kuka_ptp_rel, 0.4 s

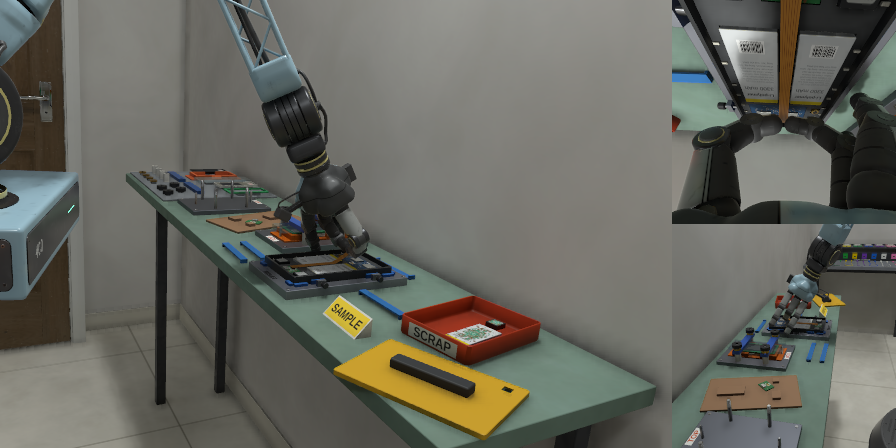R joints -52 33 -29 128 -52 -10 -21, 638 265 49, 47 13 -87, -27 96 0, 2, tips 0 -14 159, 30 95 177, 0 11 161, -30 97 176. Torso joints 469. Camera 334 -782 360, 25 94 -23, 97 -23 8

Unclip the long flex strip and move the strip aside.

PTP_REL {A1 -12.84, A2 5.05, A3 -14.07, A4 3.95, A5 13.29, A6 -11.34, A7 -7.45}
GRIP(0.0)
SET_ring({ring_x 0.0, ring_y -1.5, ring_z -0.2})
